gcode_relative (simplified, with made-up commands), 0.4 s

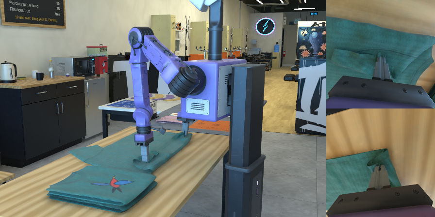R 354 -282 832, 5 1 -100, -98 -17 -5, 4. L 290 200 822, -5 -1 -100, -18 98 0, 0. Base. Camera -634 1476 1346, 54 -82 -18, -84 -54 0

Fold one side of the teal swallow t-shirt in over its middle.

T1 G91 G1 X-4.3 Y-5.3 Z25.7 A-0.8 B4.3 C0.4 S3.7
T2 G91 G1 X0.0 Y0.0 Z0.0 A0.0 B0.0 C0.0 S3.4
